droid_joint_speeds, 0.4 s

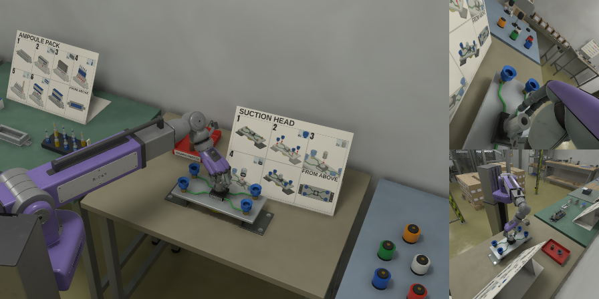R joints 45 88 97 -36 -85 87, 403 -503 125, 1 0 -100, -63 -77 -1, 38, tips 13 20 122, 24 73 123, 6 73 123, -8 29 64, -17 31 56. Torso joints 694. Camera -945 -579 1392, 77 4 -64, 7 -100 3

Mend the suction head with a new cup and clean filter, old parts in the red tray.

[0.04, 0.01, 0.160, 0.21, -0.83, 1.16, 0.77, 0.005, 0.001, -0.002, 0.000, 0.000, 0.000, 0.000, 0.000, 0.000, 0.000, 0.000, 0.000, 0.000, 0.000, 0.000, 0.000]
